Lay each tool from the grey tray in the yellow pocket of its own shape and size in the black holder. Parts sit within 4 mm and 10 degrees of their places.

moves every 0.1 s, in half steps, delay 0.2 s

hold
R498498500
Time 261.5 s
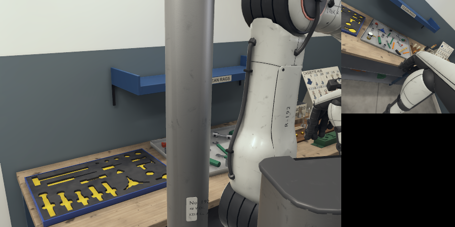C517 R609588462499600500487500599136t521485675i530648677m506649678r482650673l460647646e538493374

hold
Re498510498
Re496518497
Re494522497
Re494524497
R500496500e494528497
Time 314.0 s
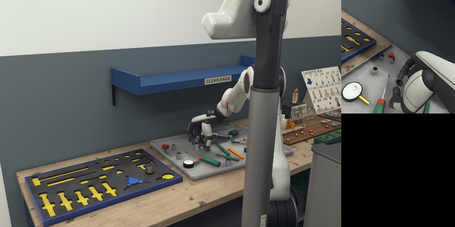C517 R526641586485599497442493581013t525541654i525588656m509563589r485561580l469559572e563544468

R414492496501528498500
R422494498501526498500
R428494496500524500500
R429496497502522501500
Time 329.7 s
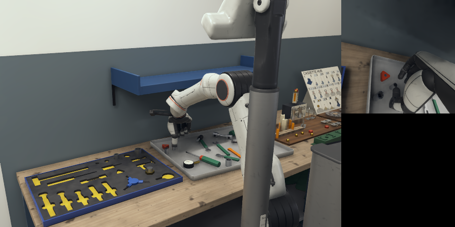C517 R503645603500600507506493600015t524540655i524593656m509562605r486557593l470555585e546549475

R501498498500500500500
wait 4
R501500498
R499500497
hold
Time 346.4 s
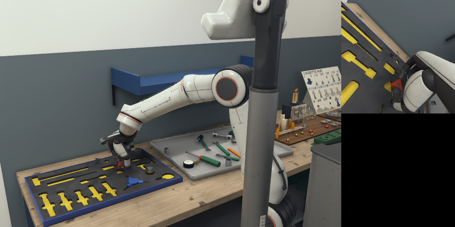C517 R447644544510598514447494585013t525541654i525589657m509564589r486560580l469559572e539542452

hold
hold
hold
hold
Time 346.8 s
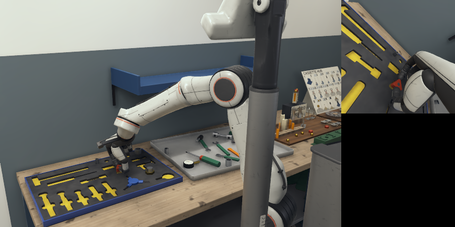C517 R447646542511599513447494585013t525541654i525589657m509564589r486560580l469559572e538542453

hold
R504498500
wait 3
R503500499
R503504499
R502506501498500499500
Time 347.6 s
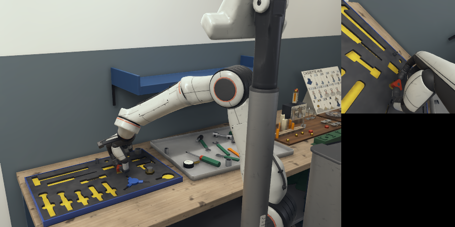C517 R447646542510599513447494585013t525541654i525589657m509564589r486560580l469559572e539542453

R502506501
R503504499
hold
hold
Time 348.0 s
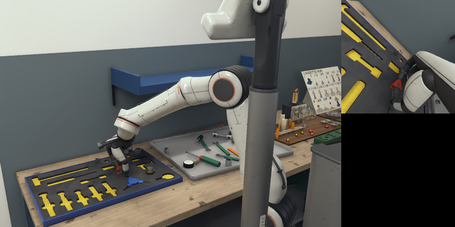C517 R447648543511599512447495585013t525541654i525589657m509564589r486560580l469559572e538543453

hold
R503498499499500502500t500503499i500497498
Rt500499500i500499500
Ri500501500
R502496501501500498500t500499500i500502500
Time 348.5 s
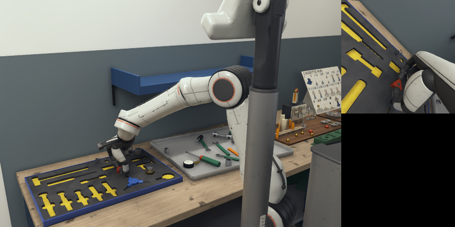C517 R447648542510599512447495585013t525541654i525589657m509564589r486560580l469559572e538543453

R502494501t500498500i500502500
R504492500t500497500i500503500
R515482501499498502500t499492500i499509500m500499506r500500504l501498504
R530474507498498504500t499494500m500499508r500498505
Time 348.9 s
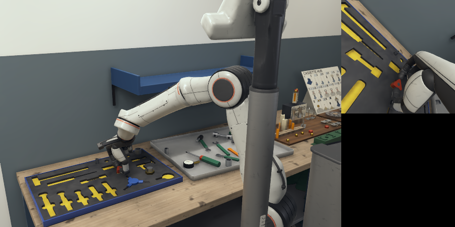C517 R447648543511599512447495585016t524540654i525591657m509564589r486560580l469559572e538543453

R557470516495496506500t499497500m500500508r500496506l501497505
R580472523492494507500m499500508r500498507l501499507
R596478527492492507500m499499507r500499506
R602484525491492509500m500499506r500501505l500500505
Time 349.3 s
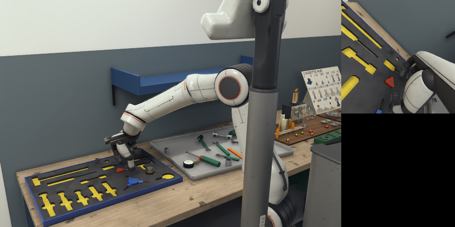C517 R453644544509599511446496584027t524533654i524600657m509563597r486558585l469556577e543541451

R600492525491492509500r500500503
R596496523492494507500r500500503
R595498520494494508500l501500501
R594500519494492508500
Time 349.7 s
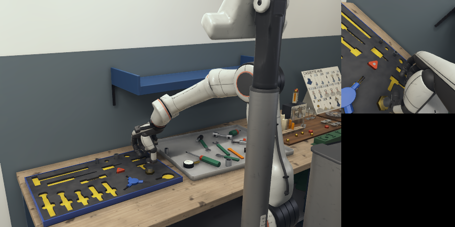C517 R473640550502600505441497580027t523533654i524600657m509562605r486557592l469556584e554538447

R597504521492492507500
R602506521492492507500
R600508520494492508500
R596512518494492508500
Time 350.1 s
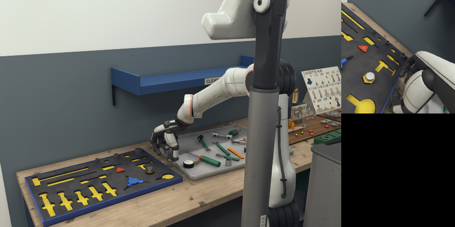C517 R493641554495600500437497577027t523533654i524600657m509562605r486557594l470556585e559538444

R579518516495494506500
R555524511495496504500
R531522505
R512516502
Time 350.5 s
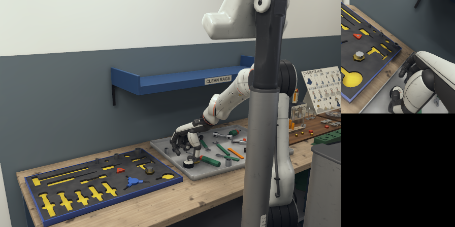C517 R513643558488599495433495574027t523533654i524600657m509562605r486557594l470556585e561538448

hold
R501502498
hold
hold
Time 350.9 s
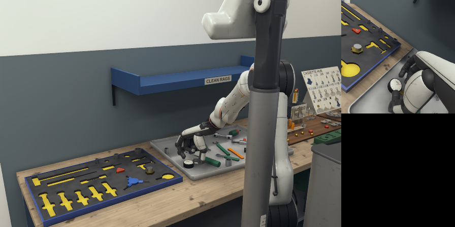C517 R517647559487599494432496573027t523533654i524600657m509562605r486557594l470556585e562538451

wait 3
R499500497500498500500
hold
hold
R500500500t500501500i500499499
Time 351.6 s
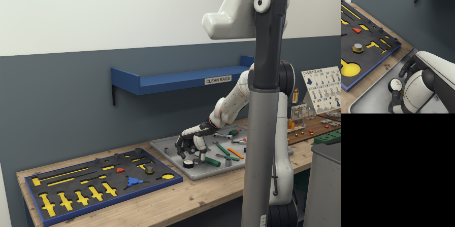C517 R517647559487599494432496573027t523533654i524600657m509562605r486557594l470556585e562538451

R500510500t499497504i499503503
R501520498498502499500
R501520498
R500512500
R501506498
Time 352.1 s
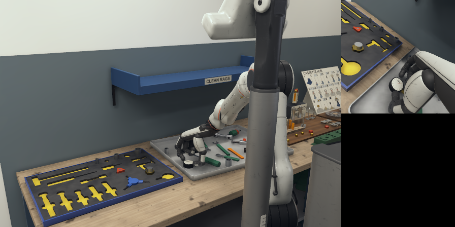C517 R517649559488599493432497573029t523531657i523602659m509562605r486557594l470556585e562539452

R501502498
hold
hold
Rt501505496i501495496
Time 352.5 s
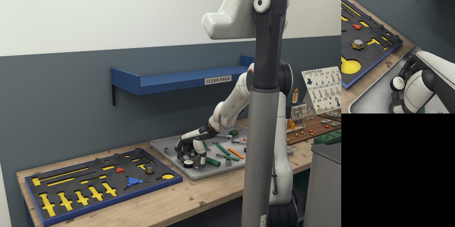C517 R517651559488599493432497573031t522530658i523603660m509562605r486557594l470556585e561539453

hold
Ri501496498
Ri500495500
Rt500497502i500499499
Rt500501502i501497499m500500498r500500498l500500498
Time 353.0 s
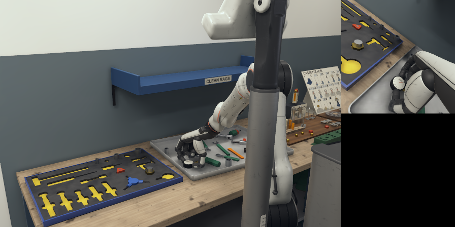C517 R517652559488599493432497573024t523534654i524598656m509562605r486557594l470556585e561539453

Rt500505500i501496498m500499495r500500496l500500496
Rt500506499i501494498r500500496l501501496
R501494498t501508496i501492498m500500495r500500496l501501496
R501488498i501492498m500500495r500500496l501501496
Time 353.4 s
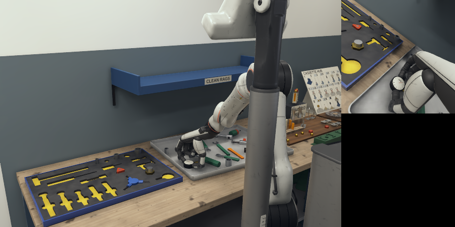C517 R517651559488599493432497573023t523534656i524596656m509561602r486557591l470556582e561539453

R500482500m500500496r500500496
R500480500m500500496r499501496l500501497
R501484498m500500496r499501496l500501497
R501490498m500500496r500501496l500501497
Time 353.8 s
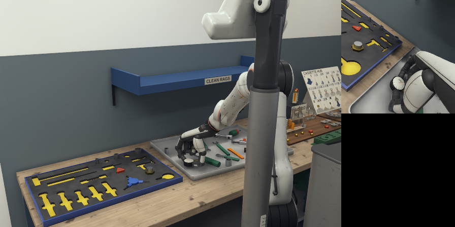C517 R517649559488599493432497573022t523535655i524595656m509561596r486557586l470557577e561539452

Rm500501496r500501497l500501497
hold
Rm500502498r499502498l500501499
hold
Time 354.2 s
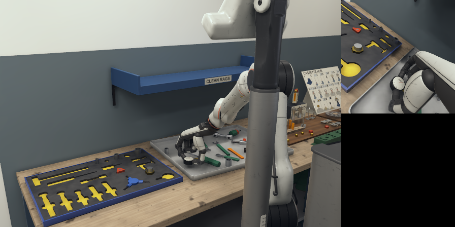C517 R517648559488599493432497573022t523535655i524595656m509562591r486558581l469559573e562538451

hold
R499486497500506500500r500502499
R497474494500514500500
R495470488499524497500
R493476487499532497500
R491482486499536497500
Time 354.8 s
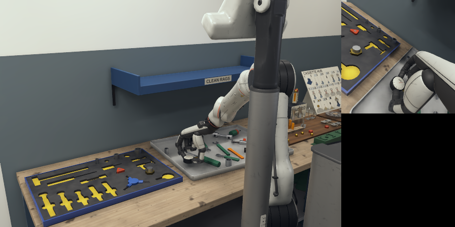C517 R516645558487599493436497577023t523535655i524595656m509564589r486561579l469560572e562538448

R491486486499536497500
R491488486501534498500
R493490487500532500500
R493492487498532499500
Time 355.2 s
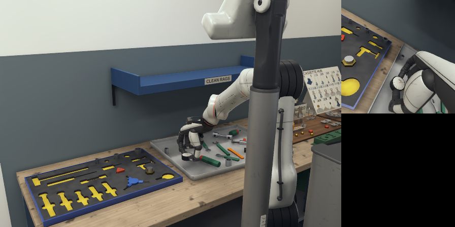C517 R515641556488599495458499591023t523535655i524595656m509564589r486561579l469560572e562537439

R493494487498532499500
R493496487501532498500
R493498487501530498500
R492496489500532500500
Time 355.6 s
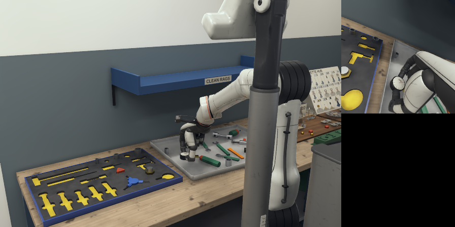C517 R513640554487599497478500598023t523535655i524595656m509564589r486561579l469560572e564537433

R493498487500534500500
R491500486501536498500
R491500486501538498500
R492498489501538498500
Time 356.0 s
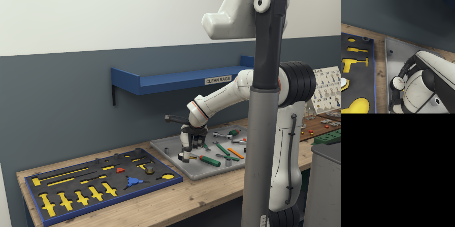C517 R512640551487599501506499600023t523535655i524595656m509564589r486561579l469560572e565537431

R491500486501538498500
R491502486501536498500
R491500486500536500500
R491500486500538500500
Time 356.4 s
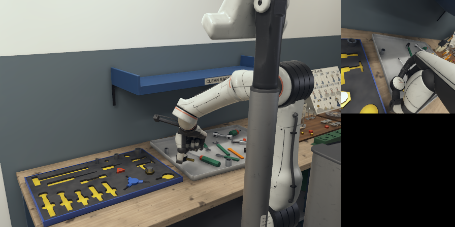C517 R510640548489599506534498594023t523535655i524595656m509564589r486561579l469560572e564537433

R491502486498538499500
R491502486498536499500
R491502486498536499500
R489502486498538499500
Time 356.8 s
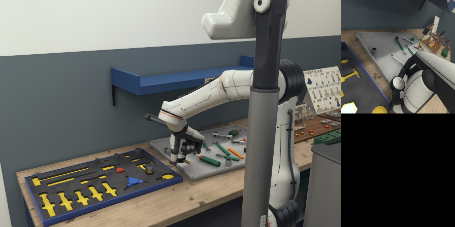C517 R508639546492599510559497581023t523535655i524595656m509564589r486561579l469560572e560537438

R489502486498536499500
R491502486498536499500
R491502486498536499500
R491502486498538499500t501507499i501492497
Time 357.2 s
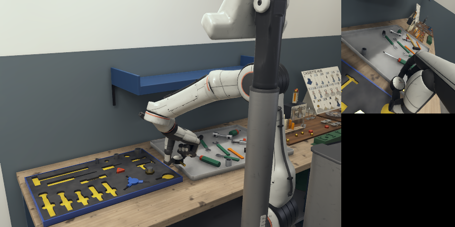C517 R506640543495599513579496562023t523535655i524595656m509564589r486561579l469560572e554538444

R491500486498538499500
R490500488498536499500
R492502489496536498500
R493502487497538501500
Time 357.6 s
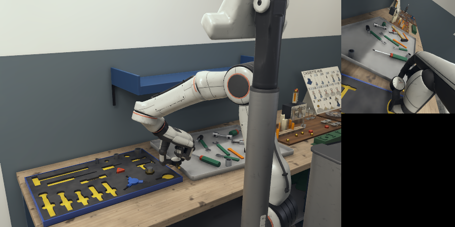C517 R504640540500599514593495537023t523534655i524594656m509564589r486561579l469560572e546540450

R491502486497536501500
R491502486498536499500
R492502489498538499500
R492502489497536501500
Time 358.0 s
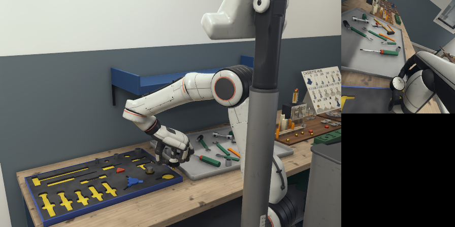C517 R502640538504599513599495510023t523534655i524594656m509564589r486561579l469560572e539543456

R493500487497536501500
R493500487498536499500
R492502489500536500500
R492502489499536502500
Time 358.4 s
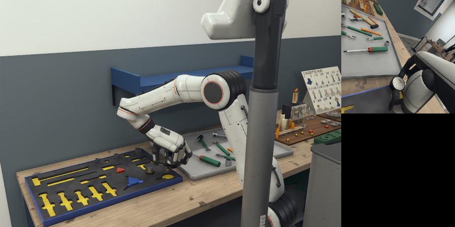C517 R499640535508599511598494482023t524534655i524594656m509564589r486561579l469560572e533547462

R493502487499538502500
R493504487498538499500
R492508489498536499500
R492512489499532502500
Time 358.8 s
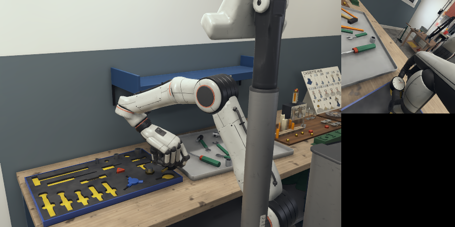C517 R497641532511599508589494455023t524534655i524594656m509564589r486561579l469560572e529551468

R494514490499526502500
R496516491499520502500
R498514495499512502500
R499508497
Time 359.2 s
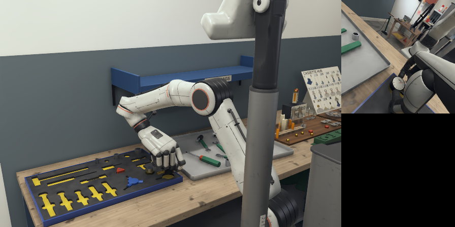C517 R495643530513599505577493437023t524534655i524594656m509564589r486561579l469560572e527554473

R501502498
hold
hold
hold
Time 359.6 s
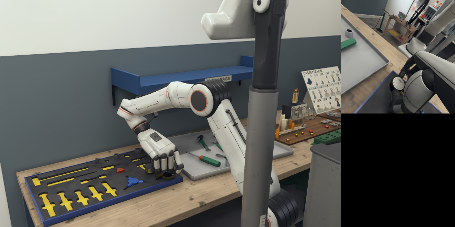C517 R495646529513599503572493431023t524534655i524594656m509564589r486561579l469560572e527555474

hold
hold
R504498500
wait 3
R502500496502500501500
R502504496504500502500
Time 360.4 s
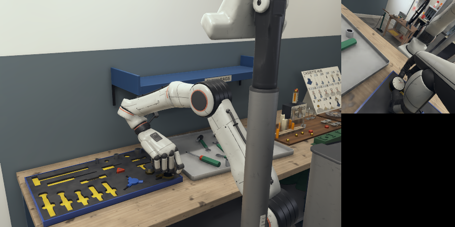C517 R495646529513599503572493431023t524534655i524594656m509564589r486561579l469560572e527555474

R504506497
R503504499
R503500499
hold
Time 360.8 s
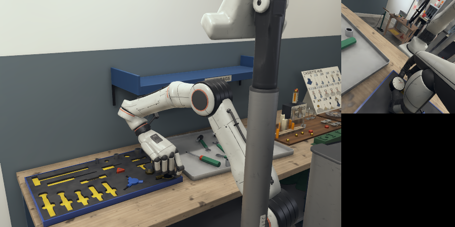C517 R495648529512599505572495431023t524534655i524594656m509564589r486561579l469560572e527555473

R503498499
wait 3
Rt501504499i501496499
R503498499499500502500t500499500i500499500
R501498498500500500500i500501500
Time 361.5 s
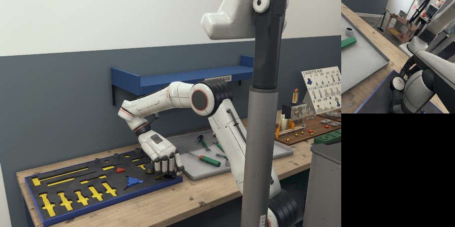C517 R495648529512599505572495431023t524534655i524594656m509564589r486561579l469560572e527555473

R501498498503500499500t500499500i500502500
Rt500498500i500502500
R504496497500500500500t499497500i499503500
R503494499i499504501m500499505r500498503l501498503
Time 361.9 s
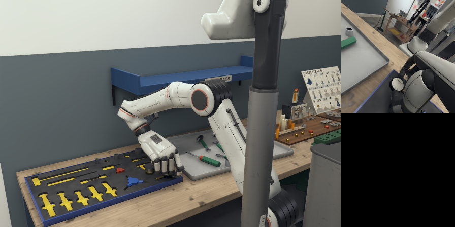C517 R495648529512599506572495431026t524532656i524596656m509564589r486561579l469560572e527555473

R504492502i499504501m500499507r500498506l501497503
R508486511499496497500m500499505r500498503l501498503
R515480523499490493500t500501500m500499505r500499503l500500504
R524480544499480488500m500499506r500501505l500500504
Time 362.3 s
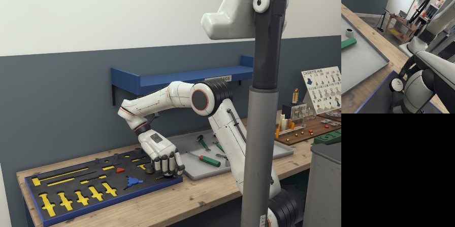C517 R495647529512599505572495431030t523530656i523601657m509562595r486559584l469557575e527555473

R535486563500472487500m500500507r500500505l500500504
R541492577503470486500t500501500m500500505r500501504
R546496585505468487500m500500503r500500503l501500502
R549498588504468488500m500500502r500500503l501500502
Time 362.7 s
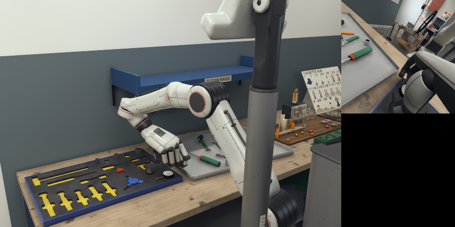C517 R501643541519598507582488444029t523530656i523601657m509562602r486559589l469557580e526557476

R551498589504468493500r500499502l500500502
R553500590505468496500l500499502
R553502590503470499500r500499501
R552504592502470501500r500499501l501499501
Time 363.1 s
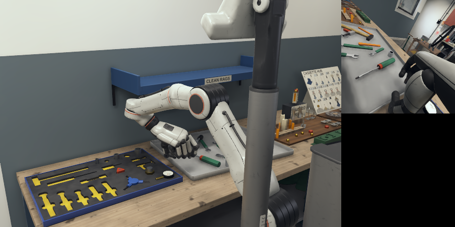C517 R511643560523596513592483464029t523531656i523601657m509562605r486559592l469557583e526560480

R552504592502472501500r500499501l501500501
R552504592501472503500
R552508592502474505500
R552508590501474507500
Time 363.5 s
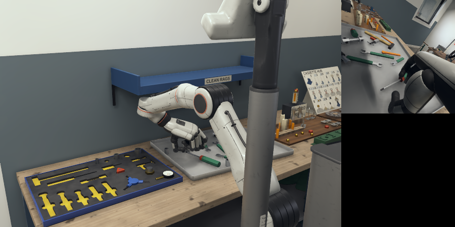C517 R522644581519597517597484485029t523531656i523601657m509562605r486557594l470556584e530561485

R554510591498474508500
R552512587495476509500
R549512584495478509500
R541508569497482510500
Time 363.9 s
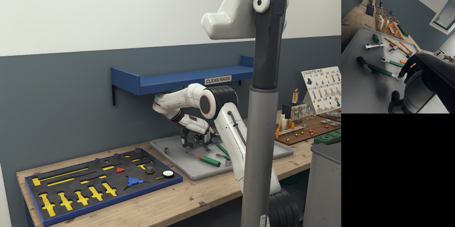C517 R533647600511598517599489504029t523531656i523601657m509562605r486557594l470556584e535564491

R530506547497488510500
R518502527499492506500
R508502511500496504500
hold
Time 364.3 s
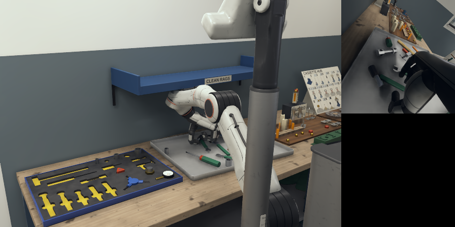C517 R540649614502599512599496515029t523531656i523601657m509562605r486557594l470556584e540569499

hold
hold
hold
hold
R500498500
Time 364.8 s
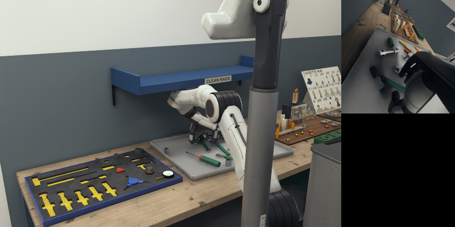C517 R540649614501599513599497516029t523531656i523601657m509562605r486557594l470556584e541570499

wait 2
R499498497
hold
R501500498t501503499i501498499
R501502498t501508499i501492499
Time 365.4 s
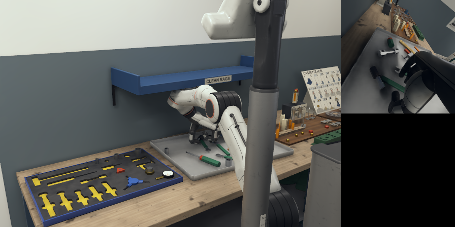C517 R540649614501599513599497516029t523531656i523601657m509562605r486557594l470556584e541570499

R501506498t500502500i499500500
R501508498t501506498i501495498m500500498r500500498l500500499
R502508496t500501500i500498500m500500501r499500500l500499500
R502506496t501504500i501496500m500500501r500500501
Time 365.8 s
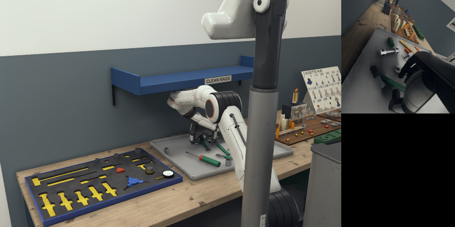C517 R540650614501599513599497516021t524536655i524597656m509562605r486557594l470556584e541570499

R501504498i500496501r500500501l500500501
R501504498t500503500
R501504498t500503500
R501502498t500502499i501497499l501500499
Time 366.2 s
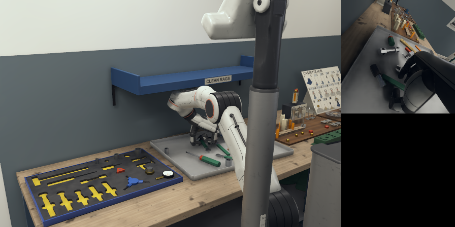C517 R540652614501599513599497516016t524540655i524593656m509561605r486557594l470555585e541570500

Rt501508497i502490496m500500496r500501496l501501497
Rt500499500i500499500m500501500r499500500l501500500
Rt500504499i500496499m500500498r500500499l500500499
Rt500497502i499505502m500500502r500500502l500499502
